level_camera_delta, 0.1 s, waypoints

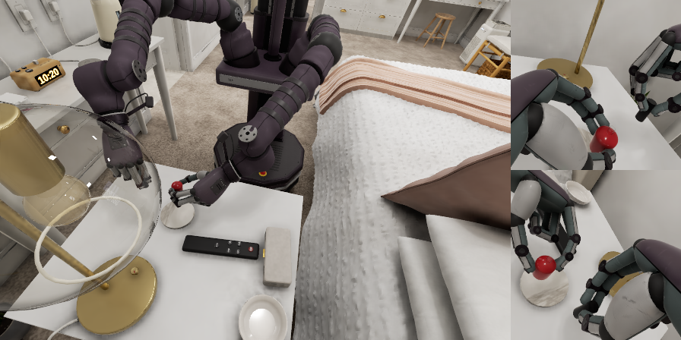R -262 503 402, 0 100 -1, 46 -1 -89, 6, tips 16 30 139, 23 49 140, 7 52 140, -9 34 60, -22 34 54. L -174 538 403, -80 54 25, 31 2 95, 23, tips 15 -20 140, 23 -58 141, 7 -57 140, -9 -34 61, -22 -34 55. Camera 1298, 6 74 67, 100 -8 0

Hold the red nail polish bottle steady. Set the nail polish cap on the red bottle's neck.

R537401546499460498494t501517494i498493497m498489494r500502498l499501498 L508433541498533498486t503471492i497516494m499513494r500499496l500499498
